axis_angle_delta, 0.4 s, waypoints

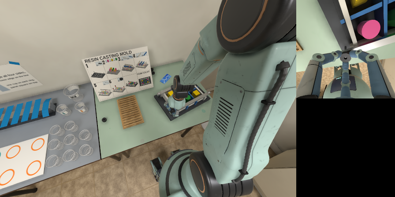R 290 -63 887, -1 0 -100, -67 -75 0, 23, tips 0 -19 145, 17 10 145, -17 10 145. Base. Camera 38 187 1515, 51 -18 -84, -33 -94 0

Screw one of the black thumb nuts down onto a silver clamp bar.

position: 0.0 0.0 0.1; rotation: -0.01 0.00 -1.00 40.1; gripper: 2.4; thumb: 0.0 -0.2 0.0; index: 0.2 0.1 0.0; middle: -0.2 0.1 0.0
base: 0.0 0.0 0.0
